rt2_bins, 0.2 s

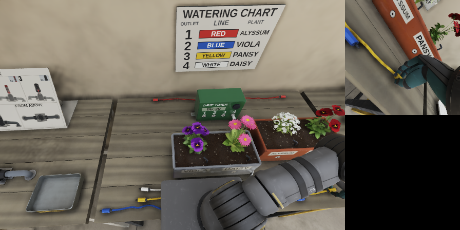R 131 -479 865, 6 -15 -99, 100 6 5, 9, tips 12 27 104, 21 48 106, 5 49 105. Base. Head -3 53. Camera 13 154 1559, 60 -3 -80, -5 -100 0

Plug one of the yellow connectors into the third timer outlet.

0 128 103 150 127 130 150 255 128 128 128 128 128 128 128 128 128 128 128 128 128 128
